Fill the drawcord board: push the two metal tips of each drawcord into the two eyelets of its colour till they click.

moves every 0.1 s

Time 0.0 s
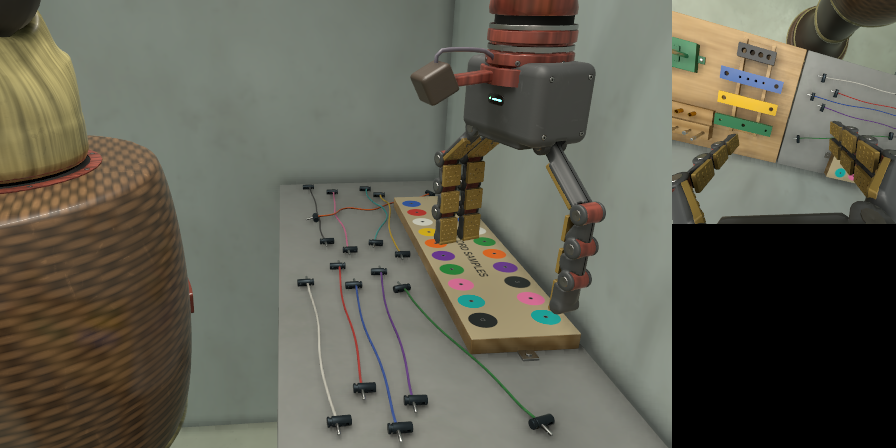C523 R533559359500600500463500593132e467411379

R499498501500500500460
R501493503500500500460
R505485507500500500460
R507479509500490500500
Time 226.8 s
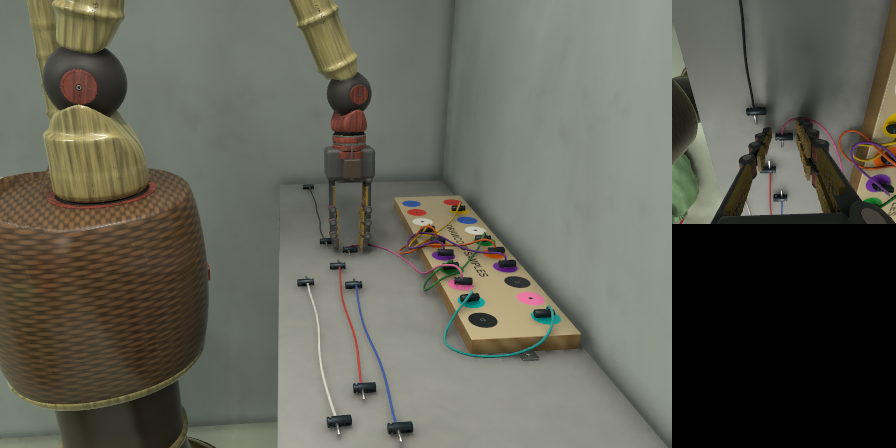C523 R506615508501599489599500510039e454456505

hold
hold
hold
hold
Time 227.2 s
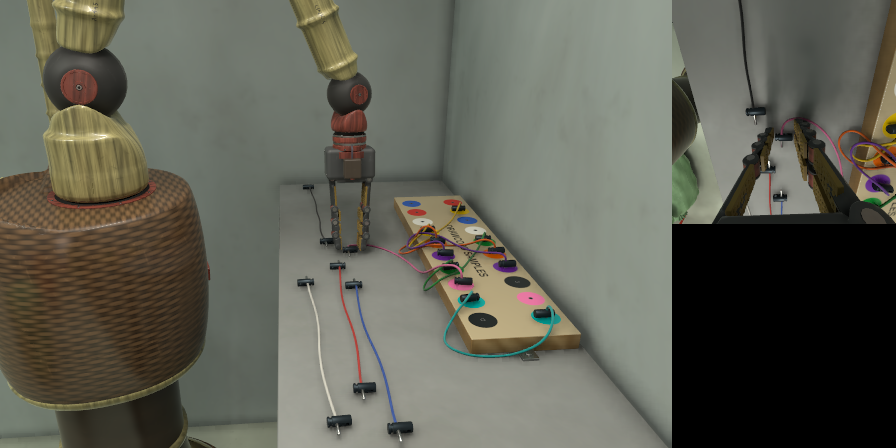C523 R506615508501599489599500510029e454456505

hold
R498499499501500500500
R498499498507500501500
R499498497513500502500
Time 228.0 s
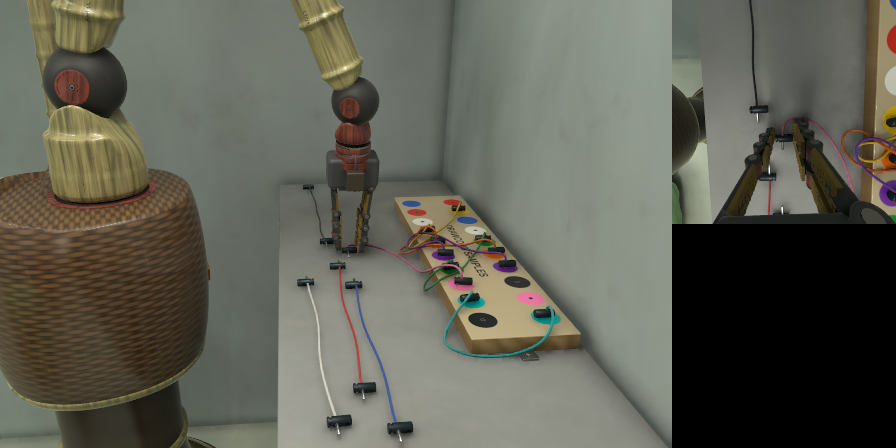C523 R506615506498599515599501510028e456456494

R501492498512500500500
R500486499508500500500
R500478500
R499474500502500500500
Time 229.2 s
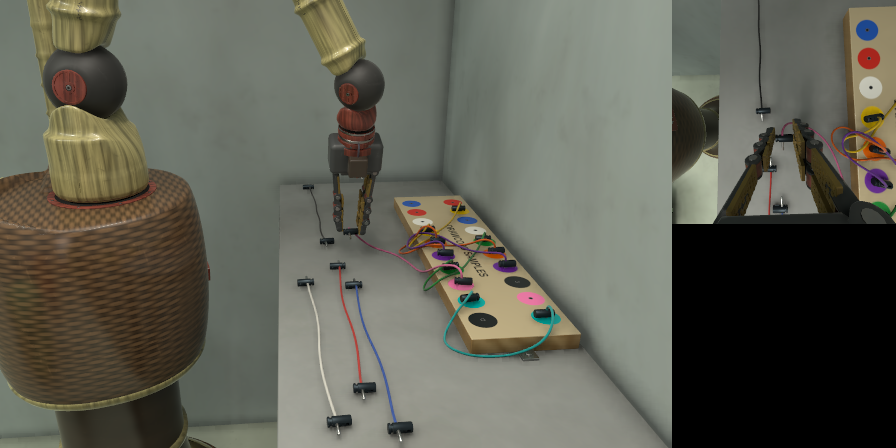C523 R507603505497596527599500510028e450451489

R509455490503501500500
R511444486506502501500
R518441479508502500500
R522451474509501500500
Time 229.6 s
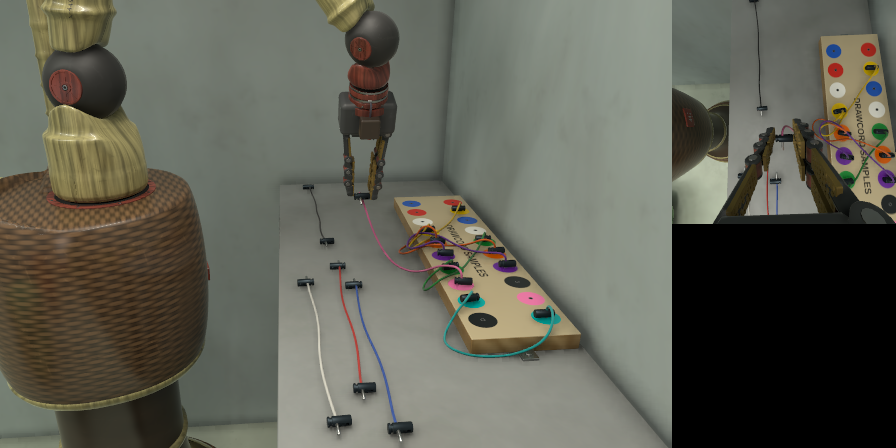C523 R512582498498594535600499508028e441444486

R531472466510500500500
R539494459511500500500
R546514456512500500500
R549524457513500499500
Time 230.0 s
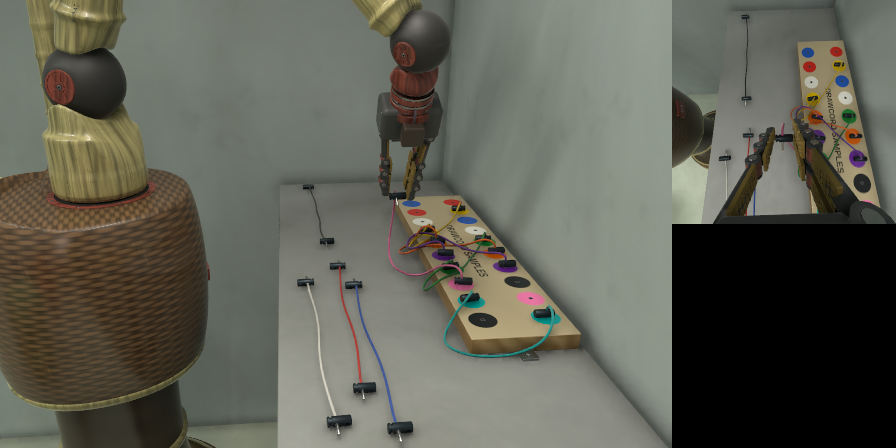C523 R528581482498587549600498508028e451450475

R553529465514500499500
R556528472514500499500
R555527476513500499500
R551526473511500499500
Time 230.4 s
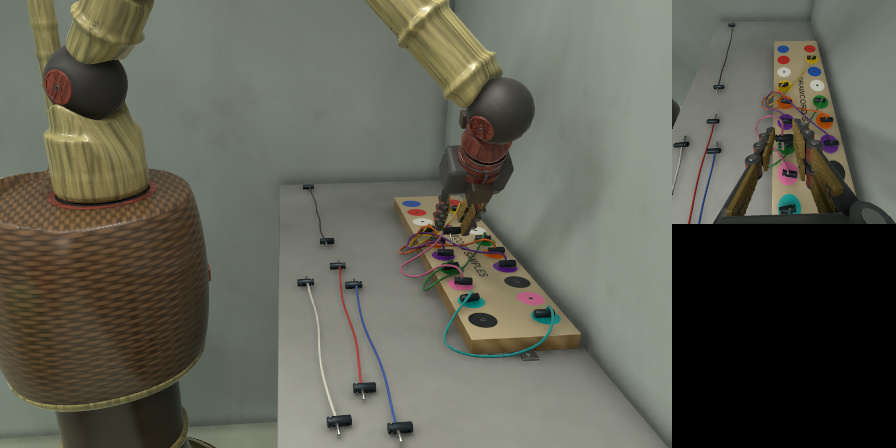C523 R550592470498576565600496508028e472473459

R537522462510500500500
R525517451510500500500
R521512453509501499500
R526510466507501499500
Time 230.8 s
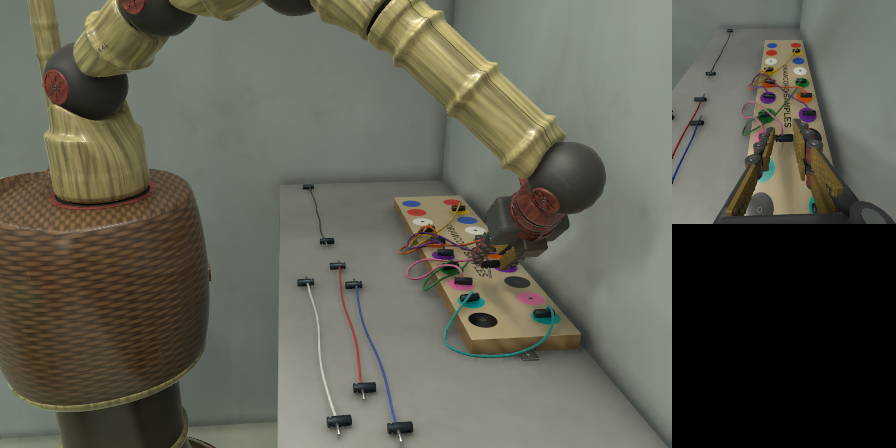C523 R561599451497567574600495508028e483496445

R533509484505500500500
R536508496503500500500
R529506502
R518502503
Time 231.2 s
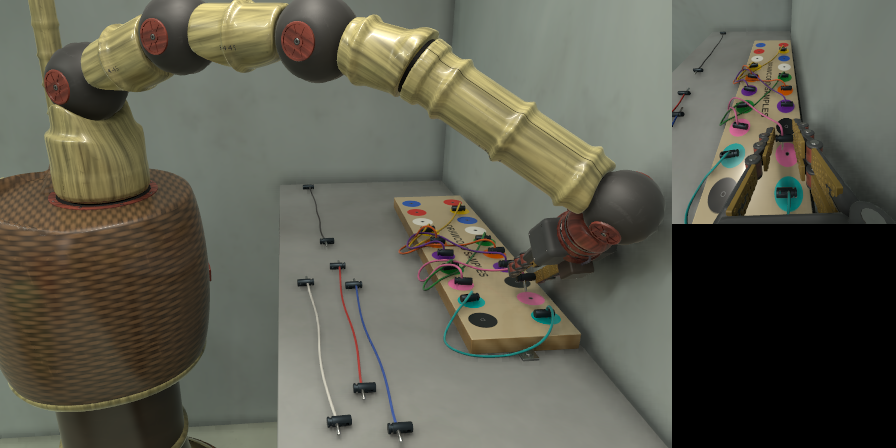C523 R573602448496565576600496509028e490516441

R507499502
R502498502
hold
hold
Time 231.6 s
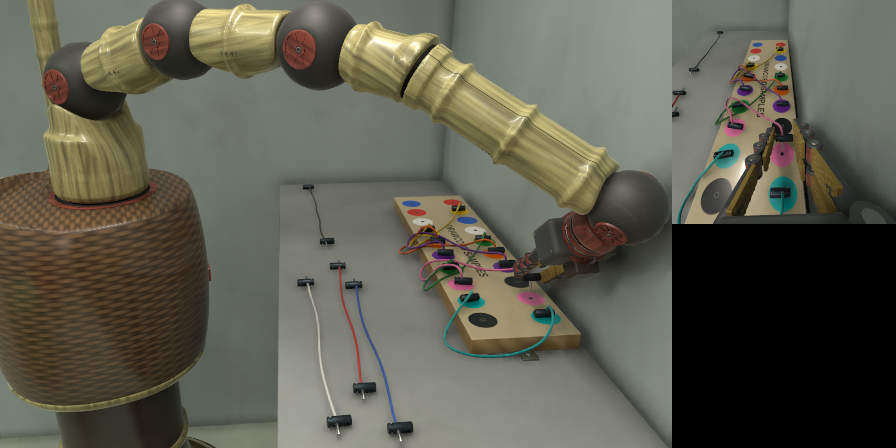C523 R575603449497565576600495508028e491519441

hold
hold
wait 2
R497499498501500500500
R497500496
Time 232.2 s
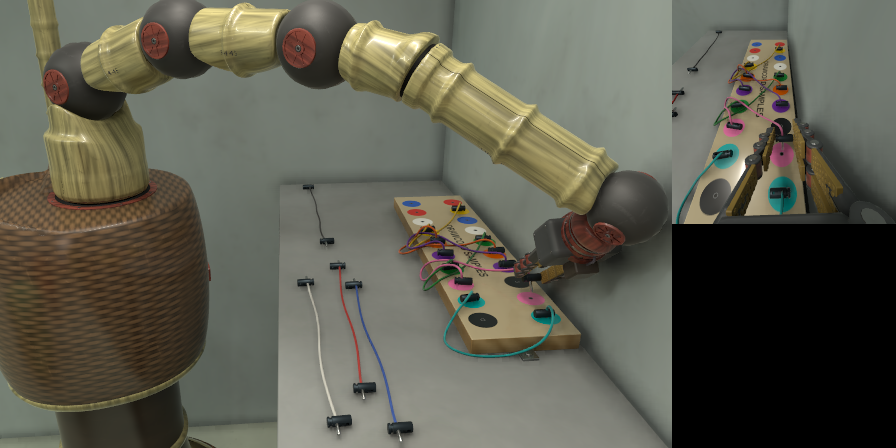C523 R576603449498564576600495507028e490519441

R497502495
R498502498500499500500
R498503500
R498503502
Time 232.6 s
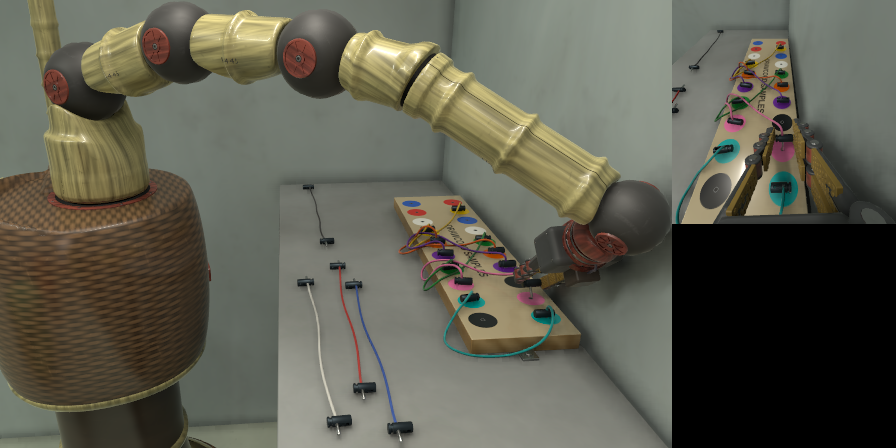C523 R575605447497564577600495508028e491522440

R498502502
R498502501
hold
hold
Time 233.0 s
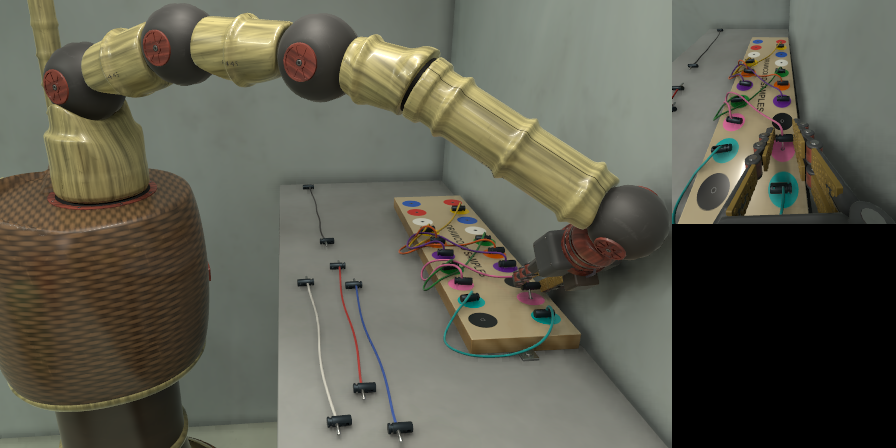C523 R575606447497564577600495508028e491523440

hold
R498500500498500500500
R498501499495500500500
R498501498490501499500
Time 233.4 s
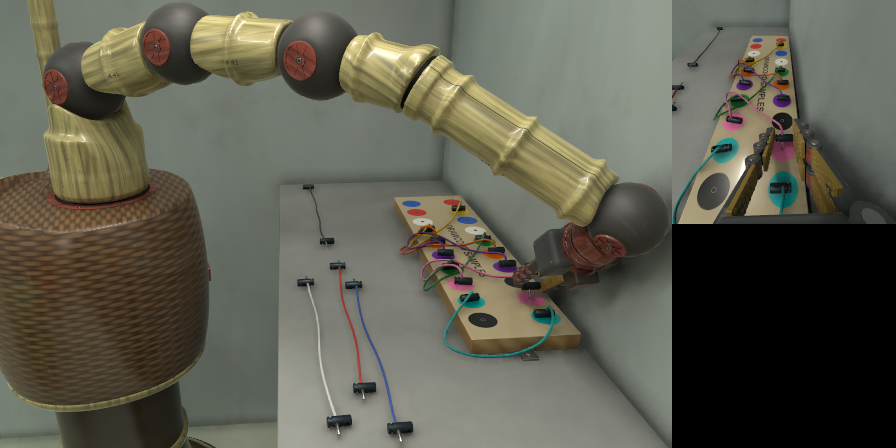C523 R575606447497566575600495508028e491521441

R498501497486501499500
R499501498482501498500
R498501499480501498497
R498500500478501498500
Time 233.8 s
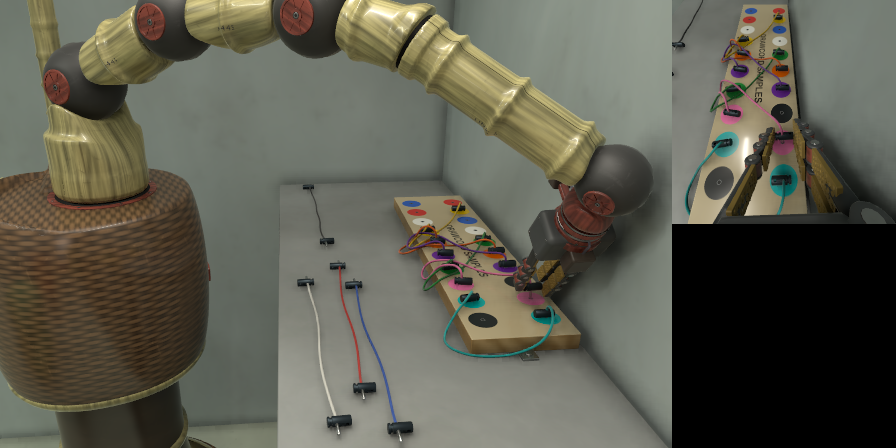C523 R575607446499580559600495508029e489507447

R498500501476501498500
R498500502475501499500
R498501503475501499500
R498502503476500498500
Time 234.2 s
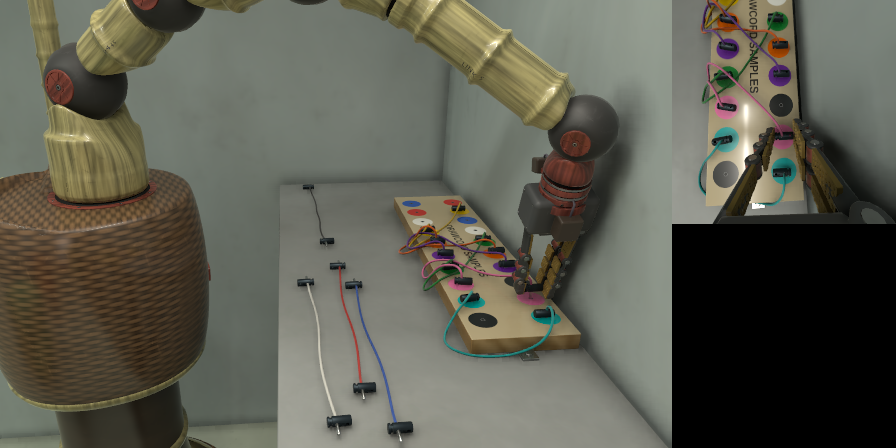C523 R576607447502596529600496507029e487492459

R497502502478500498490
R497503501483501499500
R498503500487501500500
R497504500493500500500
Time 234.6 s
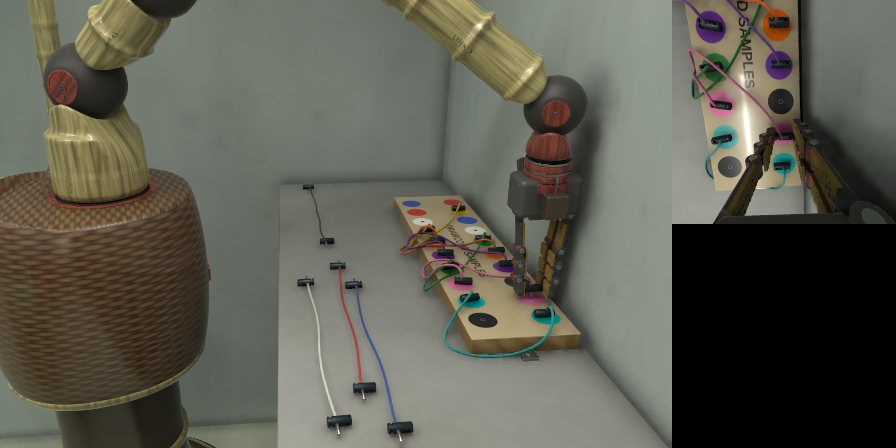C523 R575608448504600504600496508027e485485468

R497505500497500500500
R496506500
R496507501
R496508501
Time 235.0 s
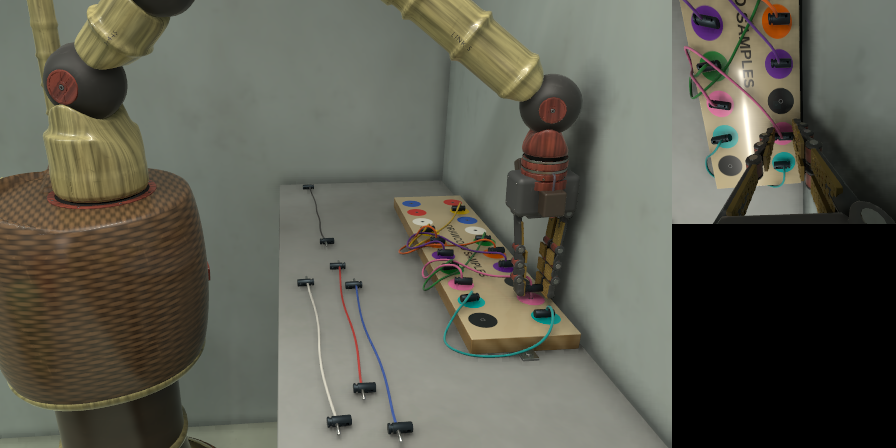C523 R575608448505600501600495508027e485485469

hold
hold
R496505501500500501510
R497502501500500501508
R497501501
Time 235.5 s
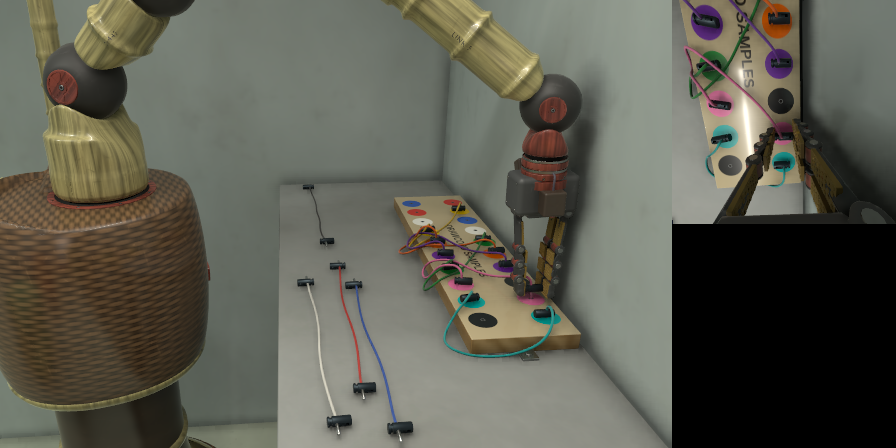C523 R575608448504600501600496508027e485485469

R497500501
R497491502
R497481503
R498480503
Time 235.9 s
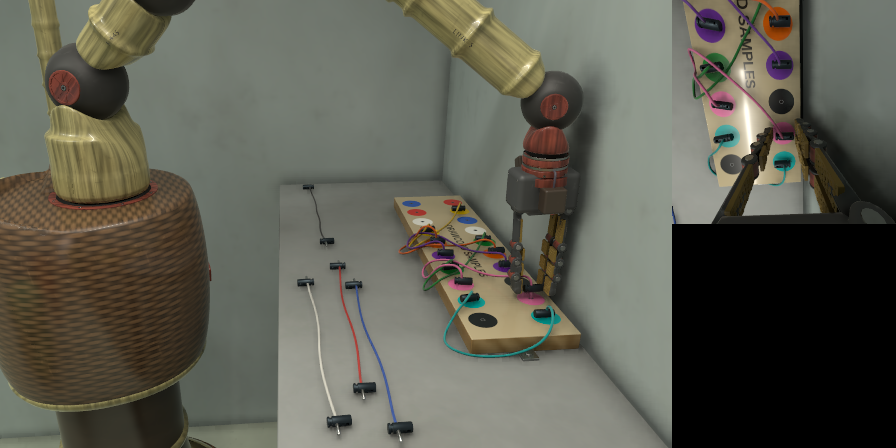C523 R575606448504600501600496508035e484482470

Re503497500
hold
R499499500500500500479
R499498500
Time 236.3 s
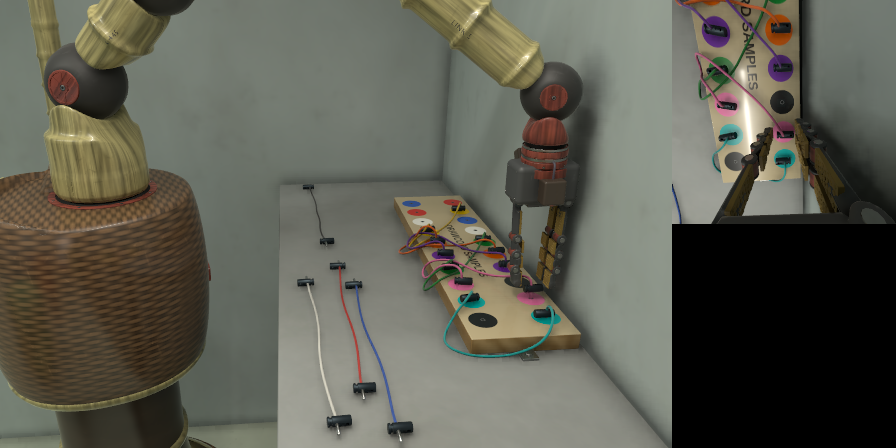C523 R575604449504600501600496508035e484481470

hold
hold
hold
R499498501
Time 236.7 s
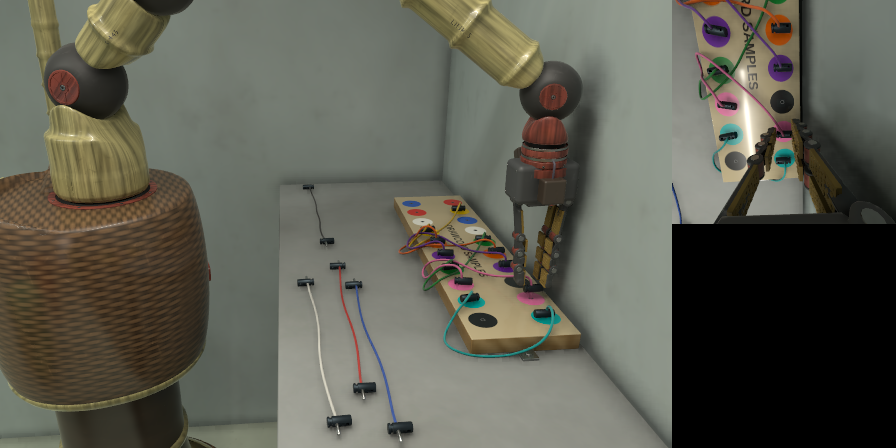C523 R575604449504600501600496508020e484481470

hold
hold
R498499500
R498504501
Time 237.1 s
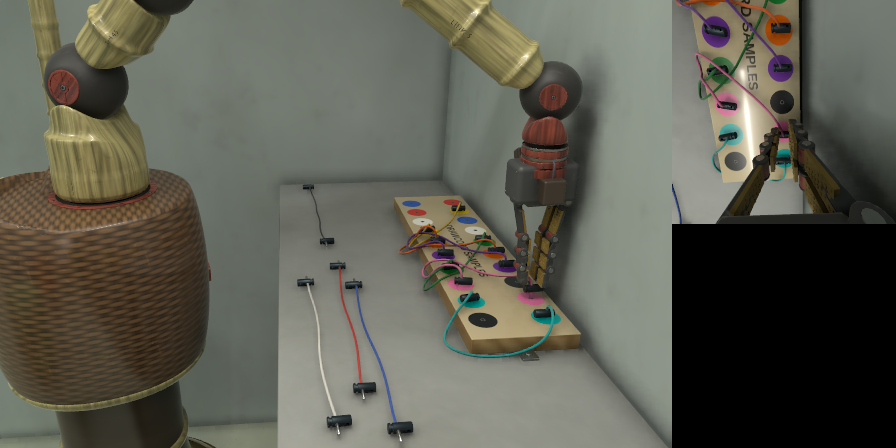C523 R575604449504600501600496508014e484481470

R497509501
R496512501
R495515502
R494517503
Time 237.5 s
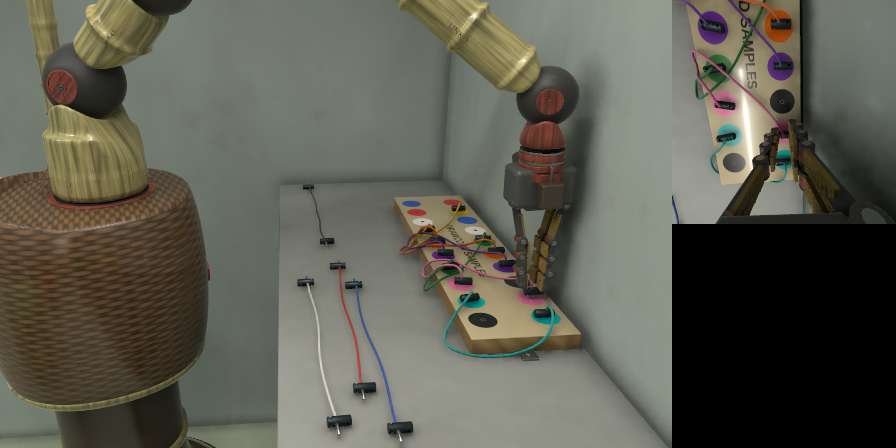C523 R575606448505600500600495508014e484482470

R493517503
R493518503
R493517503
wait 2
R491520504
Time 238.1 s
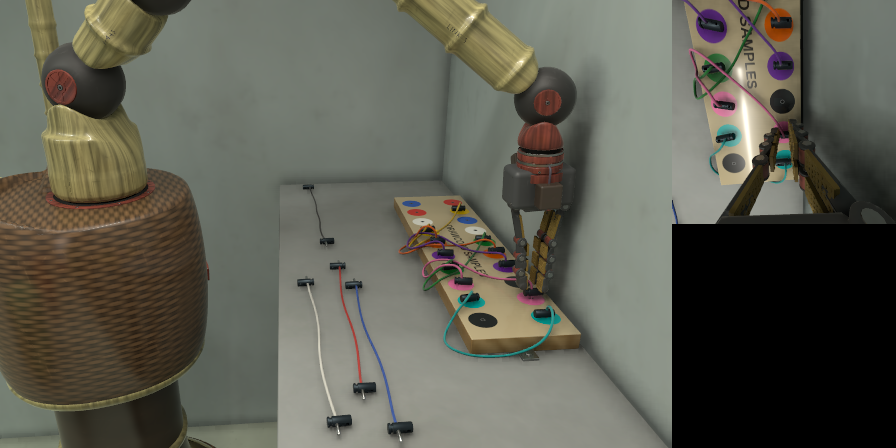C523 R575606448506600499600494508014e485482470

R490524504
hold
R491521505502500503497
R491520505502500503508
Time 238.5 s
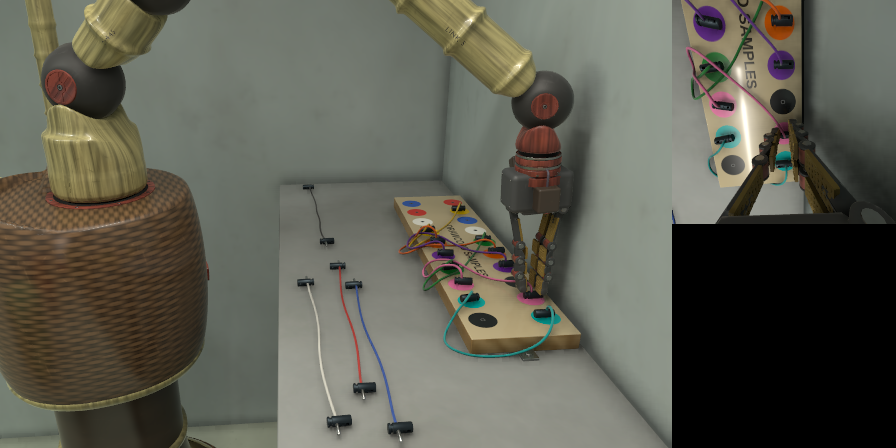C523 R574607448506600499600494508015e485482470

hold
hold
hold
R491520504502500503490
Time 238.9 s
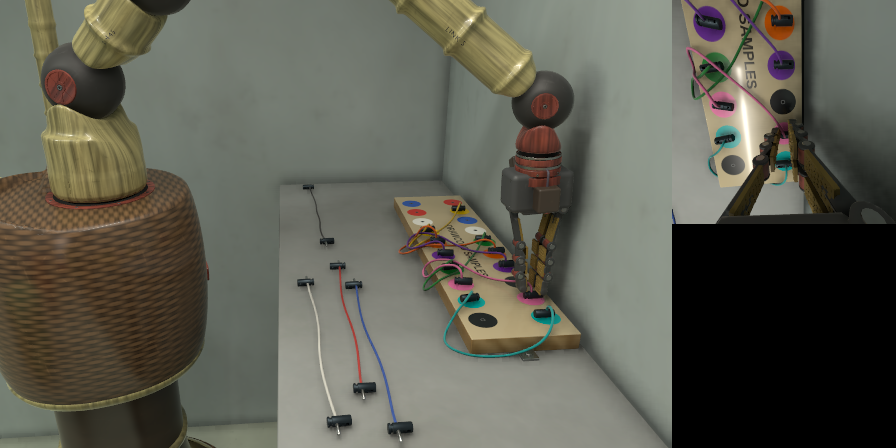C523 R574607448506600499599494508014e485482470

R491520504502500503493
R491520504502500503493
hold
R491520504502500502505
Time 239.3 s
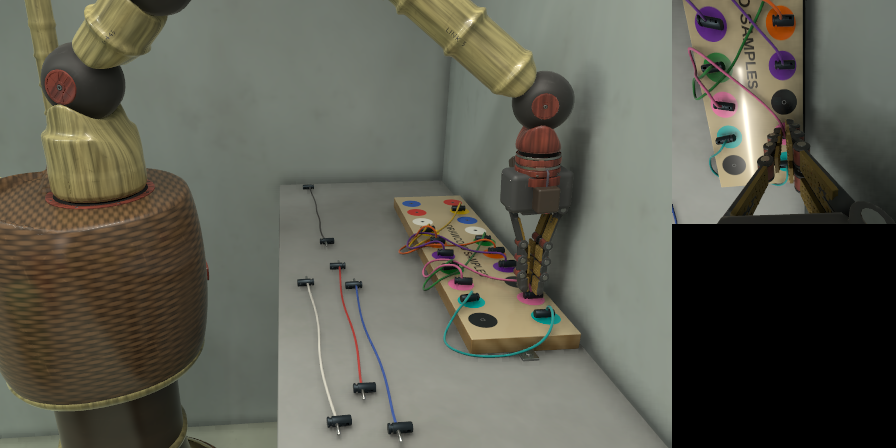C523 R574607448505600499600495508005e485483470

R492519504
hold
hold
hold
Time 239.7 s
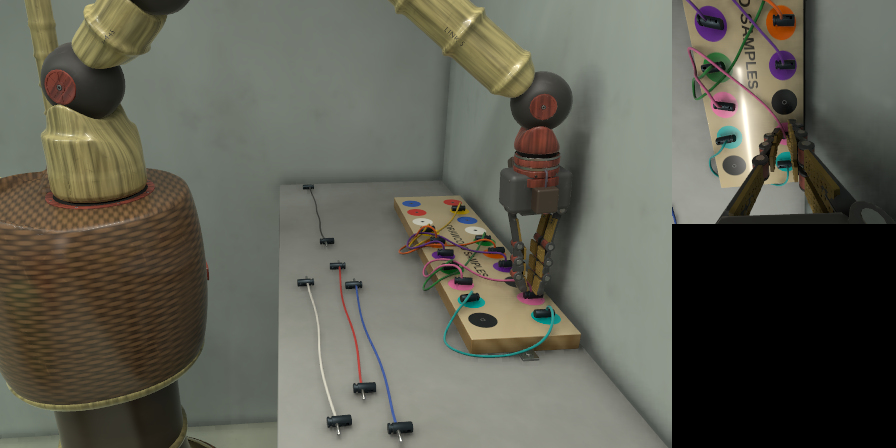C523 R574607448506600499600494508013e485482470

R497508503502500503497
R500498502502500503525
R500489502
R496480501501500500500
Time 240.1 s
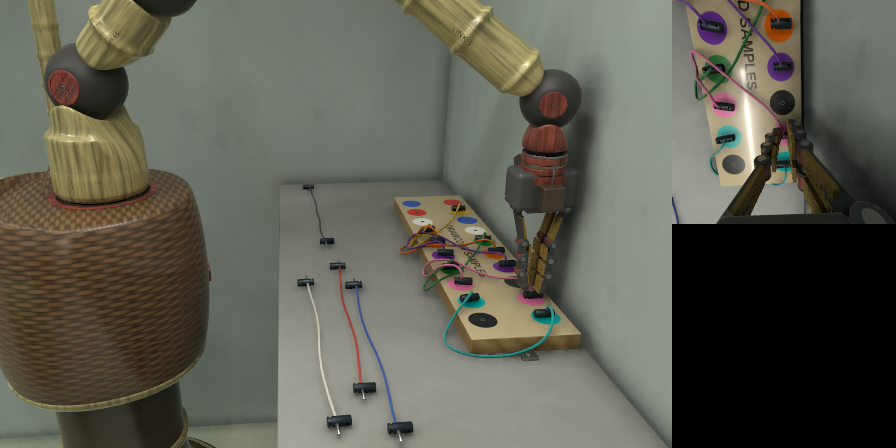C523 R575606449503600500600497508011e485483470

R481469494
R466463486
R452467476
R445475470500500501500
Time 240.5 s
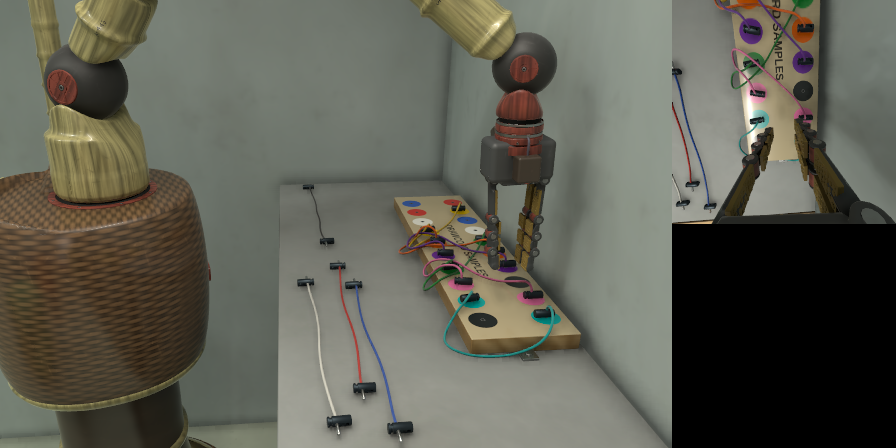C523 R561593442505600500600495508038e474469469

R443485463500500503500
R444490459500500504500
R446495456500500504500
R446498454500500503500
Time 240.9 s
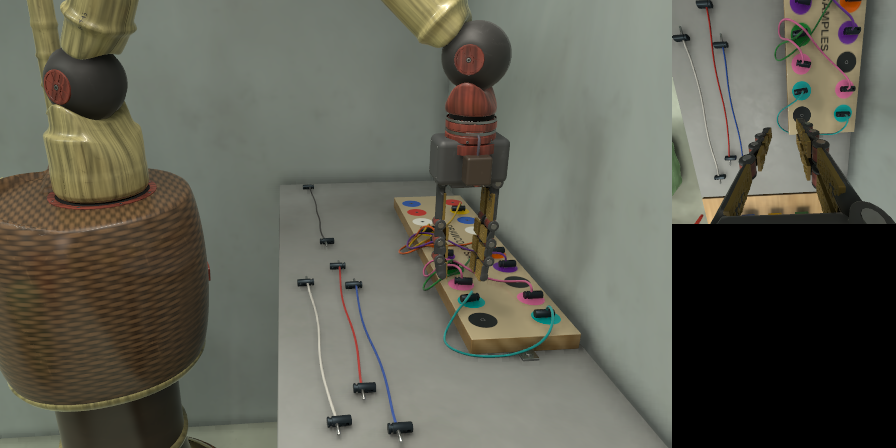C523 R539590426501600501600499508039e461460462

R446501453
R446504453
R448511456
R452517460
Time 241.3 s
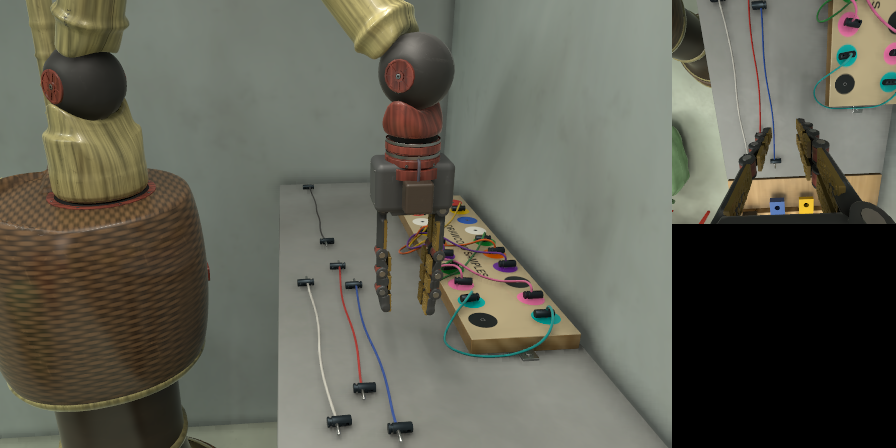C523 R518593408501600501600499508039e452457454

R461522469
R471524478
R482520487499500501500
R489513493
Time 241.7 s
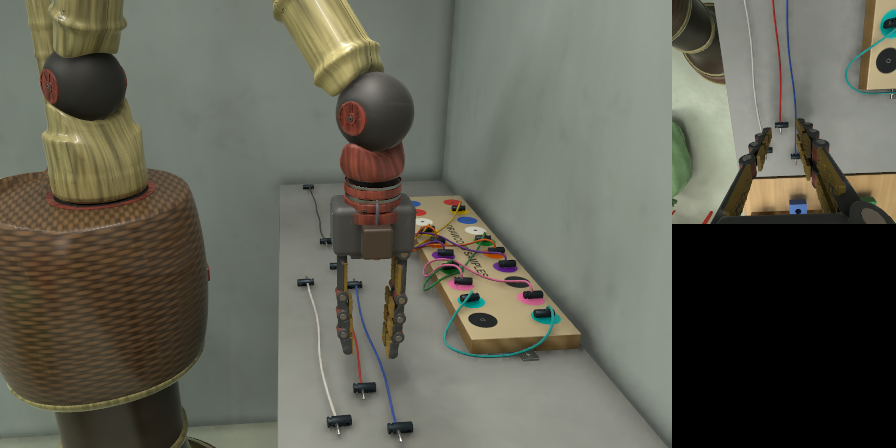C523 R507602400500600501600500508039e449460447

R494505497
hold
hold
hold
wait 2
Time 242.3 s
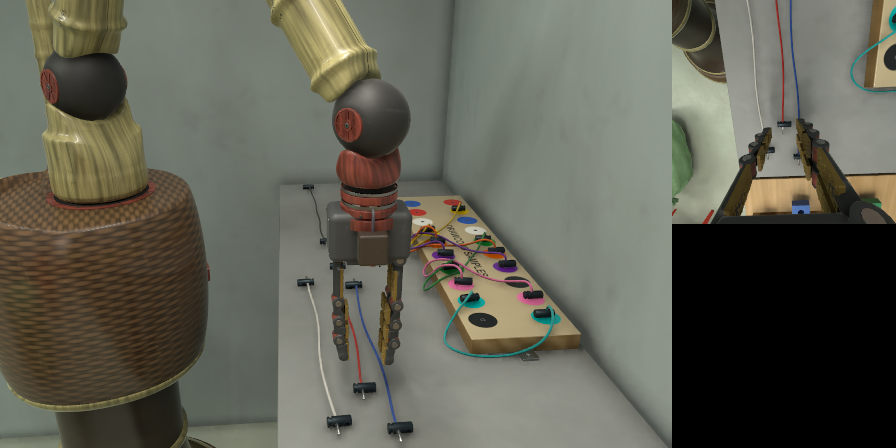C523 R506603399500600500600500508039e449460446

R499498501
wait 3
R499498501
hold
hold
R498510504
R498521506500501500500
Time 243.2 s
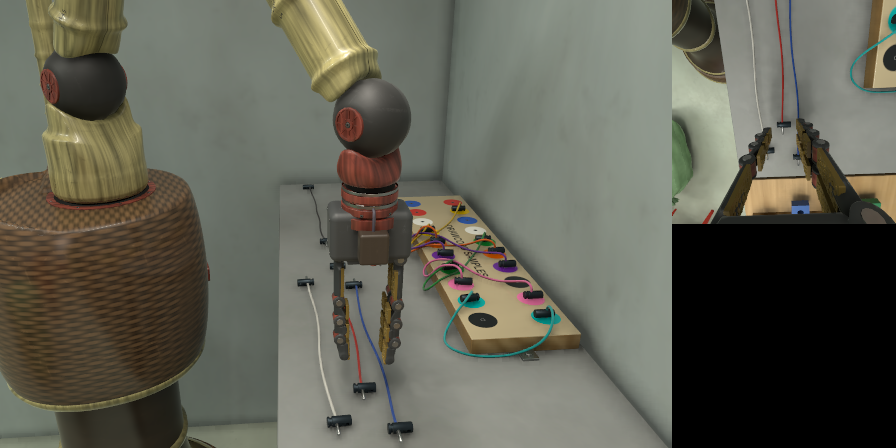C523 R507604399500600500600500508039e449461446

R497526506
R499520502
R498514501
R498510501
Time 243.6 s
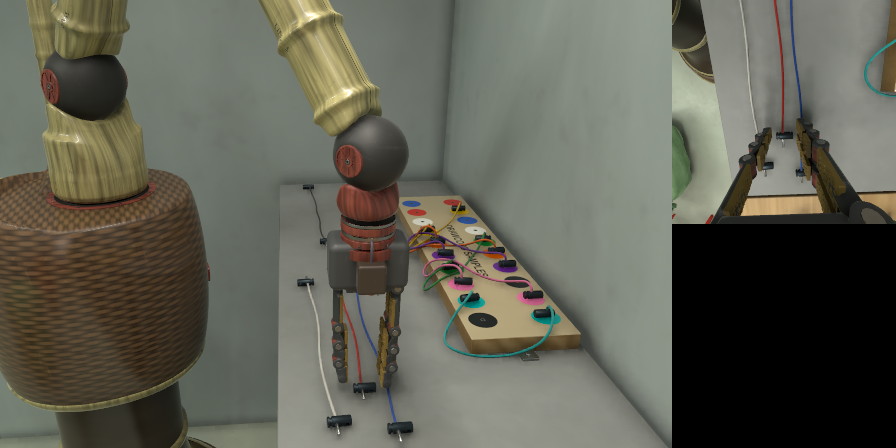C523 R506614401499600501600501507039e453466444

R499504500
hold
hold
R499498500500500500487
hold
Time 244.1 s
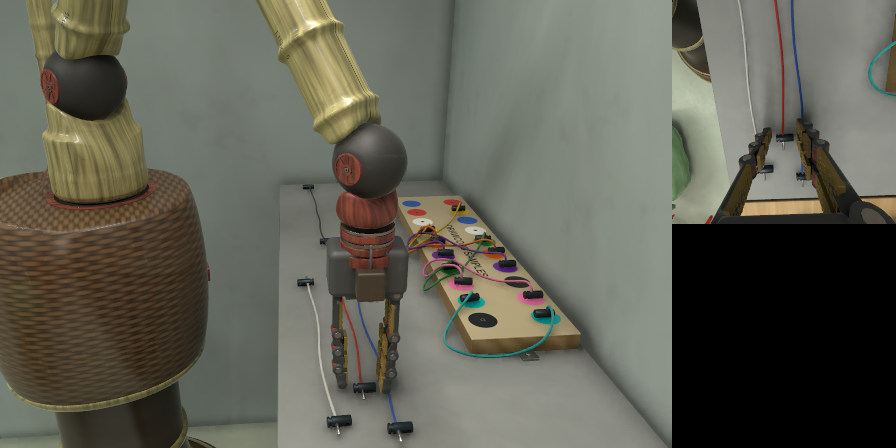C523 R506615401499600501600501507039e453467444

hold
hold
R499498501
hold
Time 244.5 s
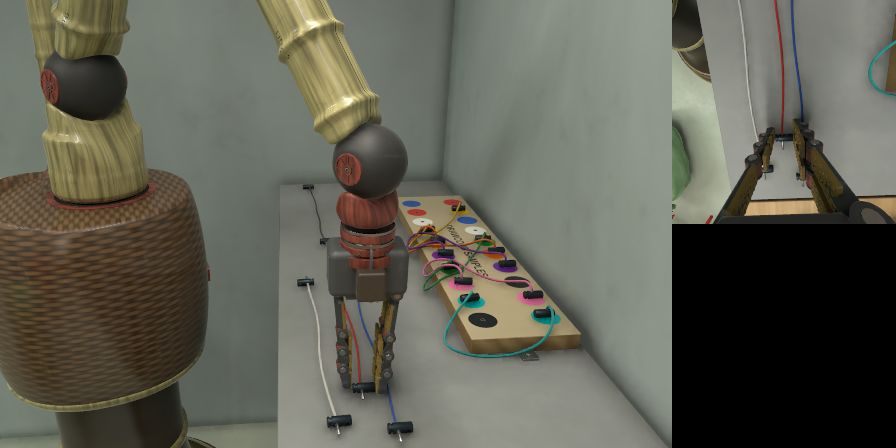C523 R506615401499600501600501507028e453467444

hold
R499498499507500500500
R499497497514500501500
R499497496517500501500
